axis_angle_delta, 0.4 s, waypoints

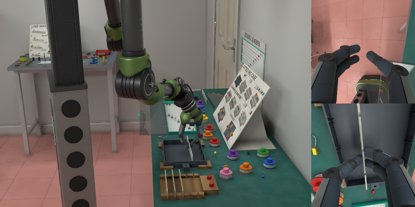R 339 -4 41, -9 -3 -100, -96 25 8, 0, tips 0 -7 145, 12 8 146, -12 7 146. L 292 729 92, -28 37 -89, 87 -29 -39, 12, tips 0 15 145, 12 -14 147, -12 -14 147. Base. Camera -200 -1419 721, 26 91 -32, 96 -28 -3

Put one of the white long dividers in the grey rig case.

right position: 0.0 -0.1 -1.3; rotation: 0.94 -0.32 -0.10 2.4; thumb: 0.0 1.3 -0.6; index: 0.0 -1.2 -0.6; middle: 0.0 -1.2 -0.6
left position: 0.0 0.0 0.0; gripper: 1.2; thumb: 0.0 0.1 0.0; index: 0.0 0.0 0.0; middle: 0.0 0.0 0.0
base: 0.0 0.0 0.0
